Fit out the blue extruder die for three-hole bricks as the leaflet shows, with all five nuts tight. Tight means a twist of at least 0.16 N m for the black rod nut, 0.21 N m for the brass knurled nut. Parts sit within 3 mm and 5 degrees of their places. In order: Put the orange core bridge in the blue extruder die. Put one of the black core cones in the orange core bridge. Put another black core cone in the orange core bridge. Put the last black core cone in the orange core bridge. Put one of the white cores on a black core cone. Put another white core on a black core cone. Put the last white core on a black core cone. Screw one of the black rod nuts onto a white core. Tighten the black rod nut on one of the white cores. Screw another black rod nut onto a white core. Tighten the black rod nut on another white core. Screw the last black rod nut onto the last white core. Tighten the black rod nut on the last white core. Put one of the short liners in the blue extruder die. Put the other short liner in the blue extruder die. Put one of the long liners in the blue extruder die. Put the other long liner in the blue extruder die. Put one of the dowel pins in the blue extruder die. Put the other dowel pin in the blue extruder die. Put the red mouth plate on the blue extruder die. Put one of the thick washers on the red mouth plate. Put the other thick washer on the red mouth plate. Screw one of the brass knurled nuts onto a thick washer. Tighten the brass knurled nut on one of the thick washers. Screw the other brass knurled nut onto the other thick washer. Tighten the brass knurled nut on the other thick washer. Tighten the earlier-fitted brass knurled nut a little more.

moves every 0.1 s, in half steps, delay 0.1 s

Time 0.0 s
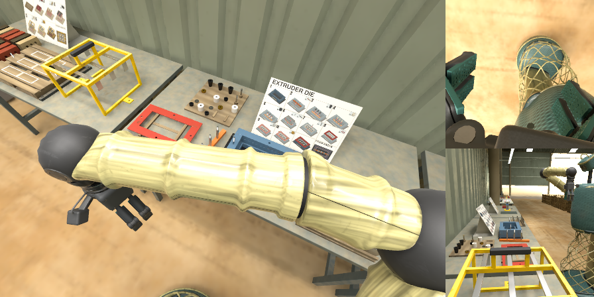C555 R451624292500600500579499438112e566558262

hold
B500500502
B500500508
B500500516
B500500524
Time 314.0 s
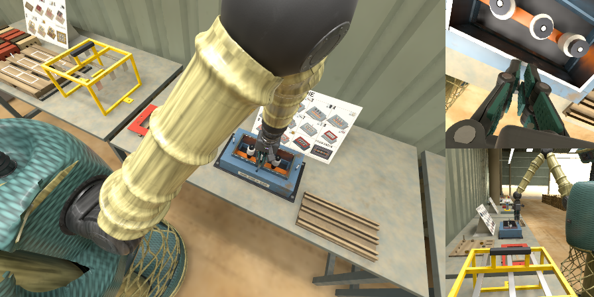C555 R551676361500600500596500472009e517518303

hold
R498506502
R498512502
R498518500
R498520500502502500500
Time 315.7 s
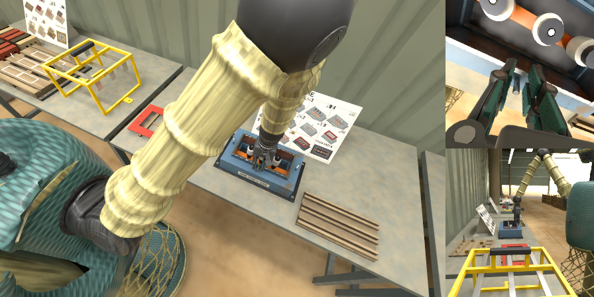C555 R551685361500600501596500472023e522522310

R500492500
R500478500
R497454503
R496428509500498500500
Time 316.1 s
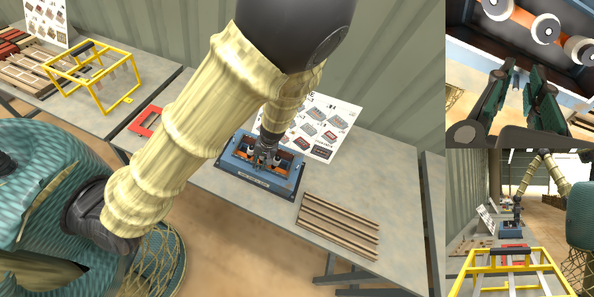C555 R551681361500600501596500472024e519520306

R491428531500492500500e475478462
R487450563498484500500e491494496
R484478593498476500500e505510534
R484498605500474500500e517520557
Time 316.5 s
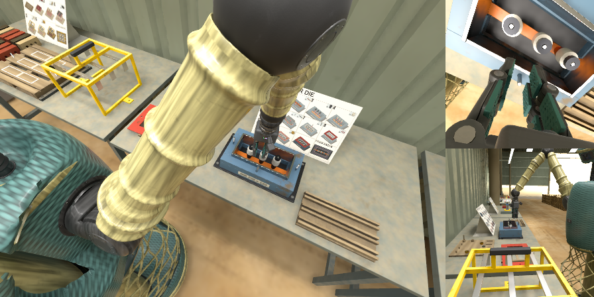C555 R548669373500600500598500482024e516518305

R481506608500472500500e521526566
R477508608500472500500
R476510612502472500500
R478510614502472500500
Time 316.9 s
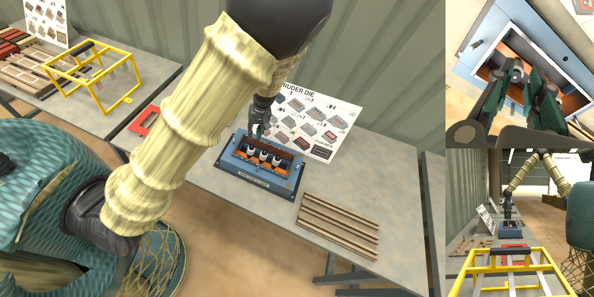C555 R544671396500600500600500503024e520524320

R478512612502472500503
R478512612502472500500
R478512612502470500500
R479516610502470500500
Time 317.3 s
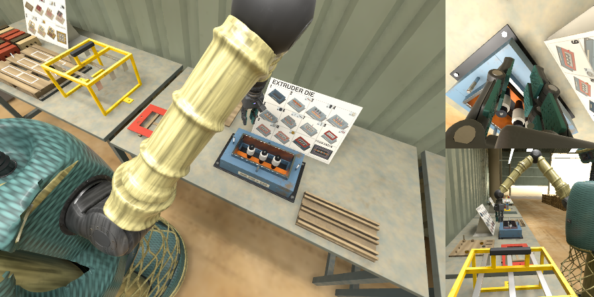C555 R540673420500600500597500524027e522532336

R481518608502472500500
R481520608502472500500
R481522610502474500500e507558571
R483522609502474500500e505562571
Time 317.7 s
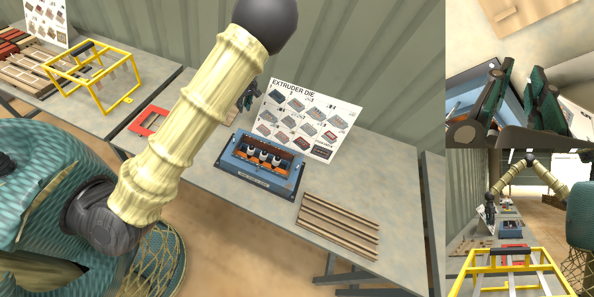C555 R536677444500600499590500543027e523543352

R489520608502476500500e500562569
R495518609502478498500e495566571
R499516612502480498503
R505514611502482500500
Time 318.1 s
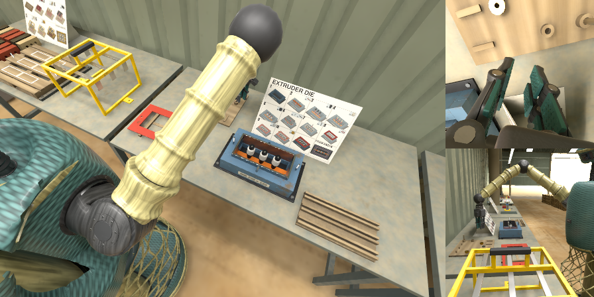C555 R534681467500600499582500558029e522558367

R509512610502482500500
R512510607502484498500
R513508595502488498500
R510506578502490498500
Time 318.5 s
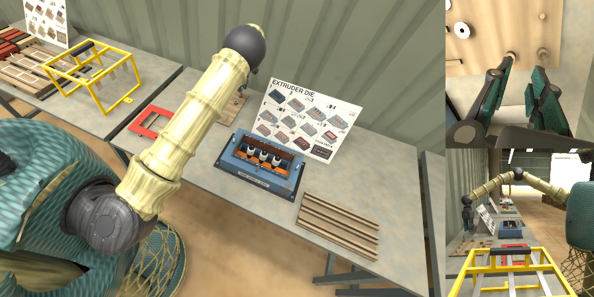C555 R537683490500600499575501567030e518575382

R507504555502492498500
R506502532
R503500517
hold
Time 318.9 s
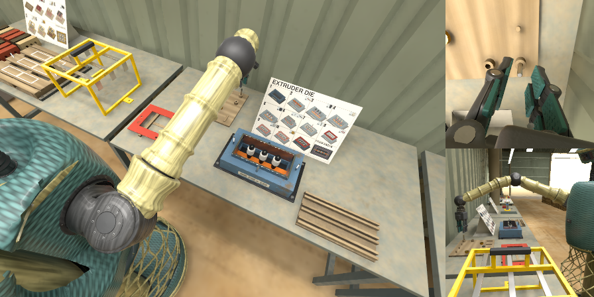C555 R538684498500600500572500569030e515583388

hold
hold
hold
R502508500
R502518500500498500500
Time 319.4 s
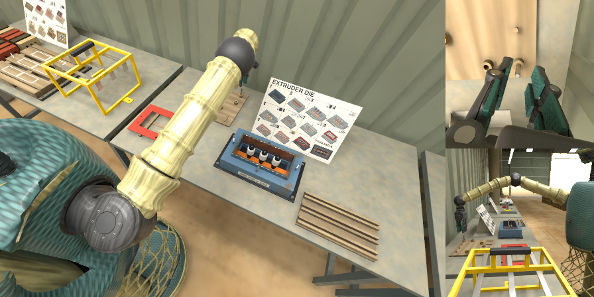C555 R538684498500600500572500569030e515583388

R500534500
R498542500
R498540500
R500528500
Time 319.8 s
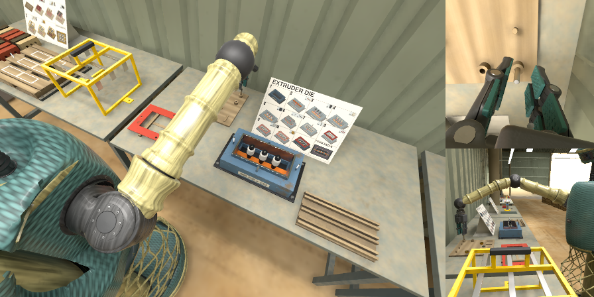C555 R538691498500600500571500570030e516587390

R500518500
R500510500
hold
hold
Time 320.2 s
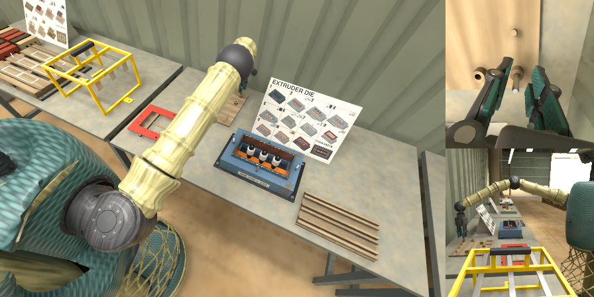C555 R538695498500600500572500570030e516589390

R498498498500500500470
hold
hold
hold
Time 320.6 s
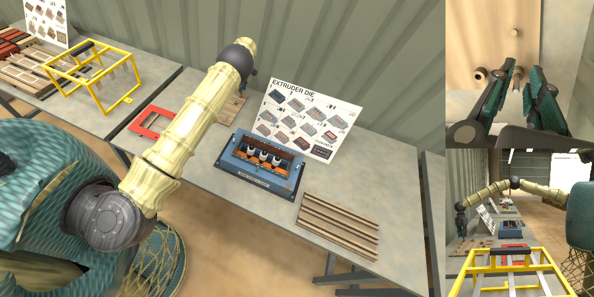C555 R538695498500600500572500570014e516589390

hold
hold
R500492500
R500484500
R498478500
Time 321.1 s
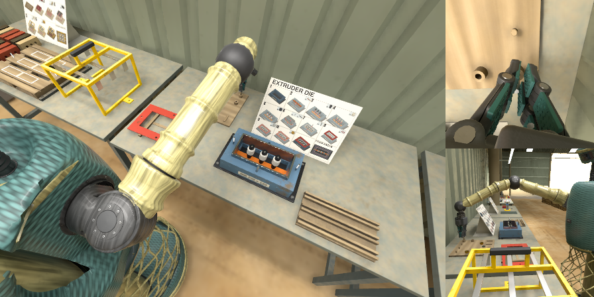C555 R538694498500600500572500570009e516588390

R498476500
R498470500
R498462498
R494450480e512458474
